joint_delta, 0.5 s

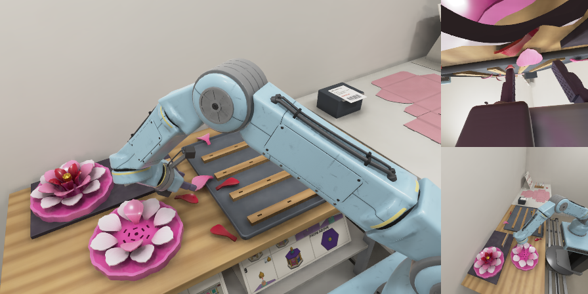R joints -30 57 9 80 -72 91 -64, 574 222 46, 8 -68 -73, 99 13 -2, 57. Torso joints 530. Base. Camera -27 386 615, 74 -32 -59, -45 -89 -8

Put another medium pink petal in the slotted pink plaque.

R520502508519504464510500 B500500500
